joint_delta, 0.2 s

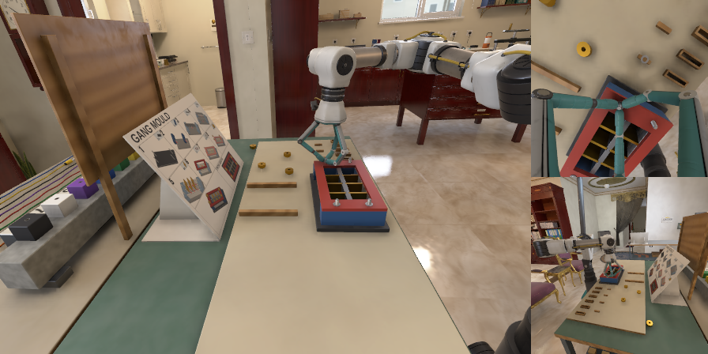R joints 70 102 -60 117 -85 89 29, 364 -458 54, 4 -1 -100, -98 21 -5, 9, tips 0 -10 167, 10 6 167, -10 6 167. Torso joints 257. Base. Camera 605 230 417, -8 -88 -47, -99 12 -6

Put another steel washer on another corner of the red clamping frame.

R498500498501498496501491t500507496i488496493m513496492
